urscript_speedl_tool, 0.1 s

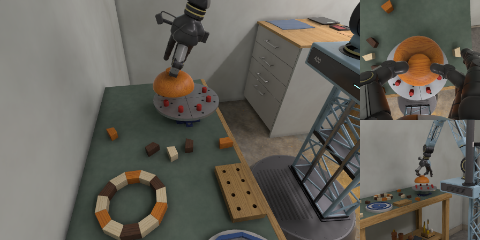R -27 305 651, -36 93 1, 3 0 100, 42, tips 0 -35 158, 30 94 176, 0 31 161, -30 98 175. Base. Camera 490, -1 63 78, 100 1 0

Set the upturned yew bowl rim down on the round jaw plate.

speedl(in_tool([-0.107, -0.021, -0.002, 0.00, 0.00, 0.00]), a=5)
rq_move(209)
set_thumb([0.000, 0.000, 0.000])
set_index([0.000, 0.000, 0.000])
set_middle([0.000, 0.000, 0.000])
set_ring([0.000, 0.000, 0.000])
set_base([0.000, 0.000, 0.00])
